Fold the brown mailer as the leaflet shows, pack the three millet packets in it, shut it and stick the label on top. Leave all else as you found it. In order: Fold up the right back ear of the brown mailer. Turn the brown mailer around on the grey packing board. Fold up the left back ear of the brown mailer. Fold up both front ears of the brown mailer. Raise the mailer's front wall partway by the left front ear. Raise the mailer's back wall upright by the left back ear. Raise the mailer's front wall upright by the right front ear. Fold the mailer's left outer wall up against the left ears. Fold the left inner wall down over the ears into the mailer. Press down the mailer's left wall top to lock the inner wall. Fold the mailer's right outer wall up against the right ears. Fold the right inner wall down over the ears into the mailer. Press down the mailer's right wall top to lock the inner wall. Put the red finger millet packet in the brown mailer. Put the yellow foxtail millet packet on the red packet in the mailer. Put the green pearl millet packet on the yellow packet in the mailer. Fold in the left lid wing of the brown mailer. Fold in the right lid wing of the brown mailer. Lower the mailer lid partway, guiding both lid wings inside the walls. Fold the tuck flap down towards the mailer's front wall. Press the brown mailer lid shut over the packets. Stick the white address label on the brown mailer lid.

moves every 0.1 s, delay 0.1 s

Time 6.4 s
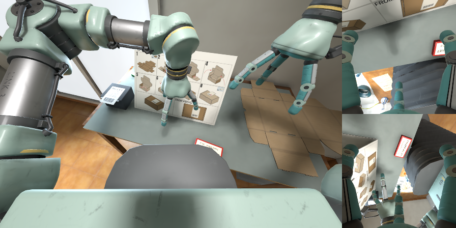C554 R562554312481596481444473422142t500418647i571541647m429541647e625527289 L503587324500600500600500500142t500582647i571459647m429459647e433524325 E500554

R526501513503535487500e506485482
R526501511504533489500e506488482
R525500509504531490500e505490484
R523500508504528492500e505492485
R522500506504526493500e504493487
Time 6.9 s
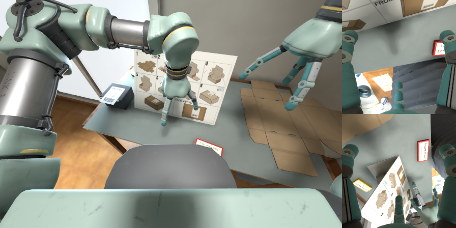C554 R574555318492599492409489459142t500418647i571541647m429541647e629521280 L503587324500600500600500500142t500582647i571459647m429459647e433524325 E500554

R519500505503523494500e504494488
R517500504503520495500e503495490
R515499503503517496500e502496492
R513499502502514497500e502497493
R510499501502511497500
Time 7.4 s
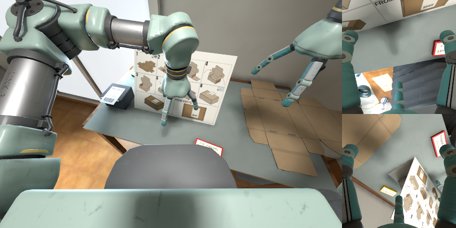C554 R583556321498600498401498490142t500418647i571541647m429541647e631519275 L503587324500600500600500500142t500582647i571459647m429459647e433524325 E500554

R507499500501508498500
R504499500501505498500
hold
hold
hold
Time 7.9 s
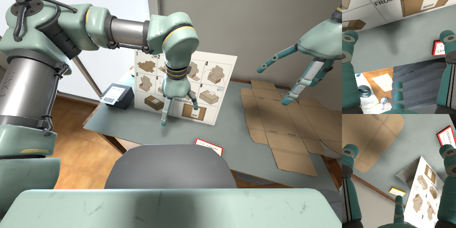C554 R586556322500600500400500499142t500418647i571541647m429541647e631518273 L503587324500600500600500500142t500582647i571459647m429459647e433524325 E500554

hold
hold
R498498498
R497497498
hold
R498497498
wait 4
B498497502
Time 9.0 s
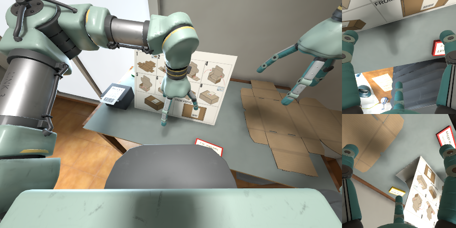C554 R585556321500600500400500499142t500418647i571541647m429541647e631518273 L503587324500600500600500500142t500582647i571459647m429459647e433524325 E500554

B494492504
B489486507
B485481510
B481475513
B477470516
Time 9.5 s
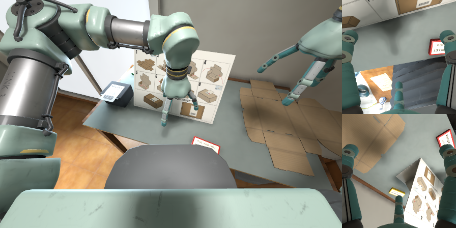C554 R586556321501600500400501499142t500418647i571541647m429541647e632518272 L504587323500600499600500500142t500582647i571459647m429459647e434524324 E500554

L500499499 B474466519
B471462521
B468458522
B465454524
B463450526
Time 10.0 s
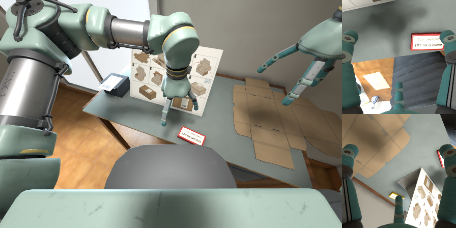C554 R586556321500600500400500499142t500418647i571541647m429541647e632518272 L503587324500600500600500500142t500582647i571459647m429459647e434524325 E500554

B461447528
B459445529
B458444530
R499499499 B457442531
B456441532
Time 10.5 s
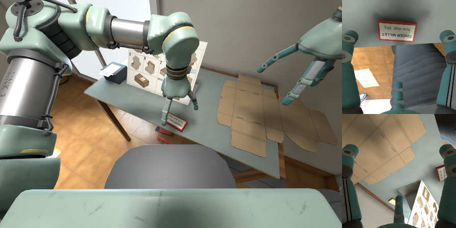C554 R586556321500600500400500499142t500418647i571541647m429541647e631518273 L503587324500600500600500500142t500582647i571459647m429459647e433524325 E500554

B456441532
B456442531
B457442530
B458443530
B459445529
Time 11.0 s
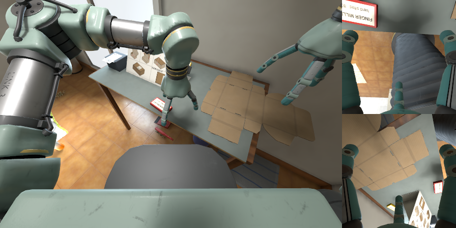C554 R585556321500600500400500499142t500418647i571541647m429541647e631518273 L503587324500600500600500500142t500582647i571459647m429459647e433524325 E500554

B461448528
B463451526
B466454524
B468458523
B471462521
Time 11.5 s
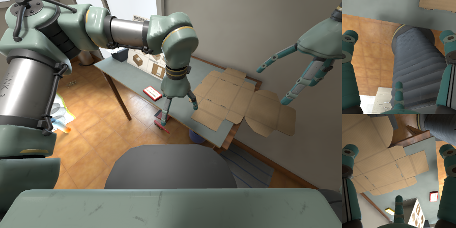C554 R585556322500600500400500499142t500418647i571541647m429541647e631518274 L503587324500600500600500500142t500582647i571459647m429459647e432524326 E500554

B474466518
B478471515
B482476513
B486482510
B490487507
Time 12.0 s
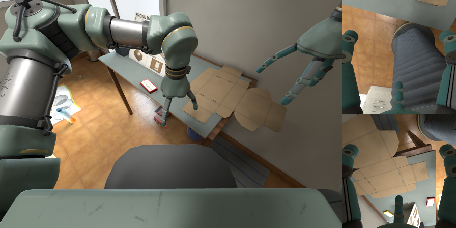C554 R585556322500600500400500499142t500418647i571541647m429541647e630518274 L503587324500600500600500500142t500582647i571459647m429459647e432524326 E500554

B494492504
B497496502
B499494503
B498485508
B497474513
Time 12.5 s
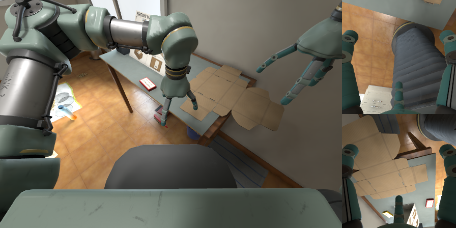C554 R585556322500600500400500499142t500418647i571541647m429541647e631518273 L503587324500600500600500500142t500582647i571459647m429459647e433524325 E500554

B495465517
B495457520
B494450524
B494445527
B493442529
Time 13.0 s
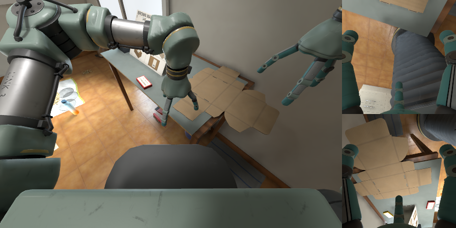C554 R586556321500600500400500499142t500418647i571541647m429541647e632518273 L503587324500600500600500500142t500582647i571459647m429459647e434524325 E500554

B493440529
B493440530
B493441529
B494444527
B494448525
